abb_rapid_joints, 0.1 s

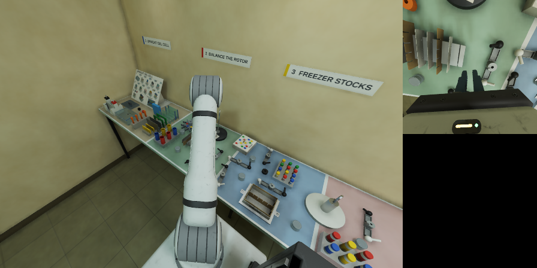R joints 54 45 98 0 37 18, 390 -455 871, 0 0 -100, -95 -31 0, 12. Torso joints 542. Base. Camera -22 86 1581, 48 -57 -67, -76 -64 0
MoveAbsJ [54.0,45.2,97.8,-0.3,37.1,18.2], vmax, fine, tool0;
g_MoveTo 12.5;
Set_torso [542.2];
Set_base [0.0,0.0,0.0];

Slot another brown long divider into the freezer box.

MoveAbsJ [50.5,49.9,87.9,0.6,42.4,31.0], vmax, fine, tool0;
